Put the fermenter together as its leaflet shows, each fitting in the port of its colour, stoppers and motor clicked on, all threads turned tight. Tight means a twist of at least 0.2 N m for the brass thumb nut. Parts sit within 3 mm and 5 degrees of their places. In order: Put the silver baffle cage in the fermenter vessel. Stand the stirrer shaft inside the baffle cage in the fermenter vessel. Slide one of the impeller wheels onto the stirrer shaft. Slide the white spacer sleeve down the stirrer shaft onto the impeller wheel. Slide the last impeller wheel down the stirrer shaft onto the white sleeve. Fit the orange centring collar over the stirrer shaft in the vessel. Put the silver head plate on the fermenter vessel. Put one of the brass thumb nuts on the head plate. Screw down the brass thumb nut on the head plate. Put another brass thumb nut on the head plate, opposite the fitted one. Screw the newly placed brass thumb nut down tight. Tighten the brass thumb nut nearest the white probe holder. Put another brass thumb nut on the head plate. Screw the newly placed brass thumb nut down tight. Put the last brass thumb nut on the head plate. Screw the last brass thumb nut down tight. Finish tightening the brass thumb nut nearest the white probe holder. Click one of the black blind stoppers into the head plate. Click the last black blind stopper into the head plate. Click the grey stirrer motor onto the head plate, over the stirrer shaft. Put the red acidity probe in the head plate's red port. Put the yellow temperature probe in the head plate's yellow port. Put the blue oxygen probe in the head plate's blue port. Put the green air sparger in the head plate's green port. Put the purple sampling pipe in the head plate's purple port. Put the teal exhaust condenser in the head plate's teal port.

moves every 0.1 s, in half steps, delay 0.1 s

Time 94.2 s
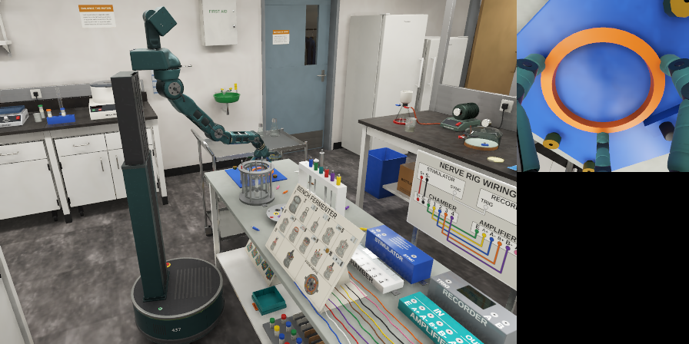C522 R504711770500600500432500426137t500422653i566538653m434538653e441634720

R501462497
R499444489i484490503
R497432479
R495420462500502500500
R495414447500504500500
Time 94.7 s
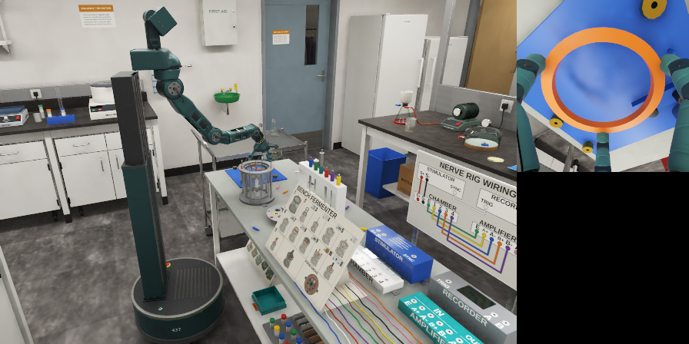C522 R503696766501600501432501427137t500422653i566538653m434538653e437639715

R494414436498506501500
R494416432499508503500
R494418427499508503500
R494420426498508501500
R492426422498508501500t500511502i484489503
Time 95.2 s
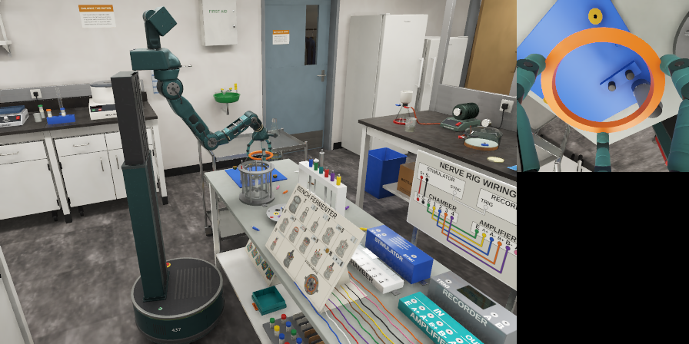C522 R502673748501600501427501431137t500422653i566538653m434538653e435642707

R493430419499510503500i485489503m514491503
R492436413499510503500i485489503m514491503
R494442408498512501500i485489503m514491503
R492452404498514501500i485489503m514491503
R492460400499516503500i485489503m514491503
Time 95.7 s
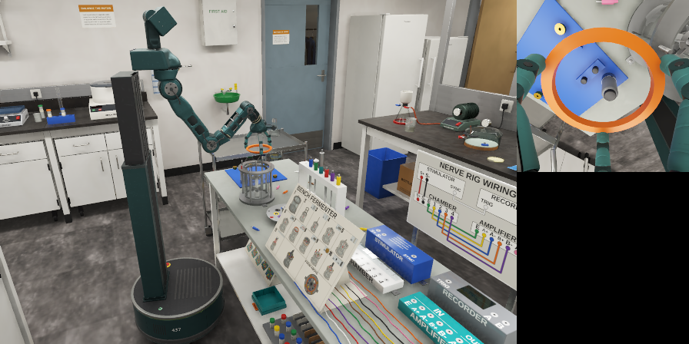C522 R499657724501600501420501439137t500422653i566538653m434538653e437643699

R492472395499516503500i485489503m514491503
R492482393498518501500i485489503m514491503
R492494393498520501500i485489503m514491503
R490502399499518503500i485489503m514491503
R492512418499516503500i485488503m514491503
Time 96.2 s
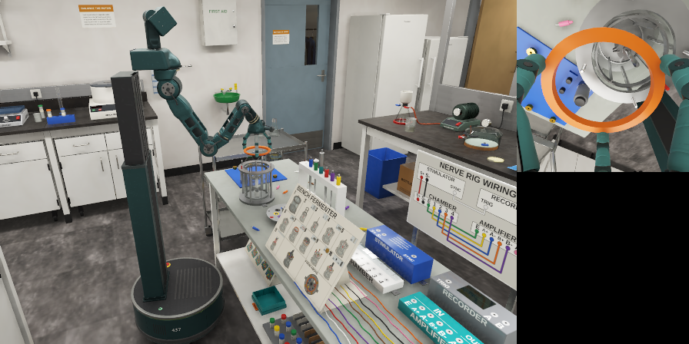C522 R497653696500600501412501453137t500422653i566538653m434538653e436644687

R495520443498512501500i485488503m514491503
R497524470i485488503m514490503
R500522491i485488503m514490503
R500514500i485488503m514490503
Ri485488503m514490503
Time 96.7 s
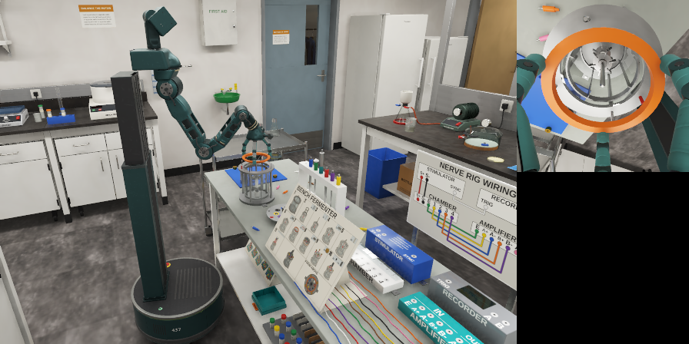C522 R496658689500600500409500458137t500422653i566538653m434538653e432646684

Ri485488503m514490503
Ri485488503m514490503
R500502500i485488503m514490503
R500512500502500499500i485487503m514490503
R498522501i485487503m514490503
R498528501501500497500i485487503m514490503
